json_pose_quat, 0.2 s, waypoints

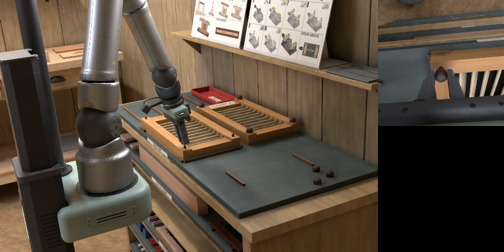R 340 173 91, 20 0 -98, 0 100 0, 21. Base. Camera -213 -1183 640, 37 87 -33, 91 -41 -8
{"arm": {"position": [0.340, 0.173, 0.091], "rotation": [0.101, 0.000, 0.995, 0.000], "gripper": 0.021}, "base": [0.000, 0.000, 0.000]}

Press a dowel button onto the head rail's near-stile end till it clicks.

{"arm": {"position": [0.340, 0.173, 0.081], "rotation": [0.101, 0.009, 0.995, -0.002], "gripper": 0.000}}
